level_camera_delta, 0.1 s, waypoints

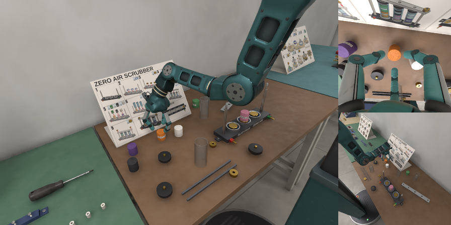R -74 466 631, 0 100 0, 98 0 18, 50, tips 0 -34 152, 28 16 152, -29 17 152. Base. Camera 1336, -4 53 84, 100 8 0

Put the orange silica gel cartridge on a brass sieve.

R500521500500501500499t500500500i499500500m500500500 B500500500
